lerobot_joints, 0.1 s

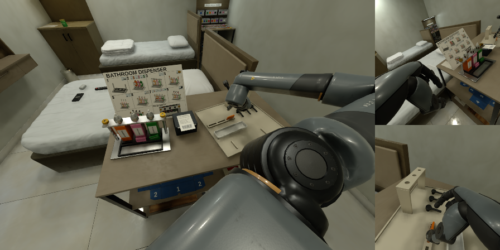R joints 107 130 -127 119 -136 75 -39, 375 -590 114, 42 -18 -89, -38 -93 1, 36, tips 16 11 123, 27 82 125, 6 44 74, -13 40 67. L joints 61 74 -32 70 121 -86 -28, 617 356 304, -16 -30 -94, -68 72 -12, 12, tips 17 -26 124, 25 -67 125, 6 -44 75, -13 -40 66. Torso joints 613. Base. Head -38 48. Camera 112 -48 566, 53 -41 -74, -62 -79 0
{"right_j1.pos": 106.8, "right_j2.pos": 129.9, "right_j3.pos": -126.7, "right_j4.pos": 118.6, "right_j5.pos": -135.8, "right_j6.pos": 75.2, "right_j7.pos": -39.5, "right_grip.pos": 37, "right_thumb_x.pos": 16.3, "right_thumb_y.pos": 10.5, "right_thumb_z.pos": 123.4, "right_index_x.pos": 26.7, "right_index_y.pos": 81.7, "right_index_z.pos": 125.0, "right_middle_x.pos": 5.6, "right_middle_y.pos": 43.8, "right_middle_z.pos": 74.4, "right_ring_x.pos": -13.1, "right_ring_y.pos": 40.3, "right_ring_z.pos": 66.6, "left_j1.pos": 61.3, "left_j2.pos": 74.0, "left_j3.pos": -32.4, "left_j4.pos": 69.5, "left_j5.pos": 120.7, "left_j6.pos": -86.4, "left_j7.pos": -27.8, "left_grip.pos": 13, "left_thumb_x.pos": 16.6, "left_thumb_y.pos": -26.4, "left_thumb_z.pos": 123.6, "left_index_x.pos": 25.3, "left_index_y.pos": -66.5, "left_index_z.pos": 125.2, "left_middle_x.pos": 5.6, "left_middle_y.pos": -43.9, "left_middle_z.pos": 74.7, "left_ring_x.pos": -13.1, "left_ring_y.pos": -40.0, "left_ring_z.pos": 66.3, "t1.pos": 612.7, "forward.pos": 0.0, "left.pos": 0.0, "turn_left.pos": 0.0, "pan.pos": -38.0, "tilt.pos": 48.0}

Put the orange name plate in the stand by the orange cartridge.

{"right_j1.pos": 106.5, "right_j2.pos": 129.0, "right_j3.pos": -127.5, "right_j4.pos": 118.2, "right_j5.pos": -136.1, "right_j6.pos": 74.5, "right_j7.pos": -38.4, "right_grip.pos": 38, "right_thumb_x.pos": 16.3, "right_thumb_y.pos": 9.6, "right_thumb_z.pos": 123.4, "right_index_x.pos": 26.7, "right_index_y.pos": 83.2, "right_index_z.pos": 125.0, "right_middle_x.pos": 5.6, "right_middle_y.pos": 43.7, "right_middle_z.pos": 73.7, "right_ring_x.pos": -13.2, "right_ring_y.pos": 40.2, "right_ring_z.pos": 66.2, "left_j1.pos": 61.4, "left_j2.pos": 73.9, "left_j3.pos": -32.4, "left_j4.pos": 69.5, "left_j5.pos": 120.7, "left_j6.pos": -86.4, "left_j7.pos": -27.8, "left_grip.pos": 13, "left_thumb_x.pos": 17.4, "left_thumb_y.pos": -26.3, "left_thumb_z.pos": 123.6, "left_index_x.pos": 25.6, "left_index_y.pos": -65.7, "left_index_z.pos": 125.2, "left_middle_x.pos": 5.6, "left_middle_y.pos": -43.4, "left_middle_z.pos": 74.9, "left_ring_x.pos": -13.2, "left_ring_y.pos": -40.0, "left_ring_z.pos": 66.1, "t1.pos": 612.7, "forward.pos": 0.0, "left.pos": 0.0, "turn_left.pos": 0.0, "pan.pos": -37.9, "tilt.pos": 48.0}
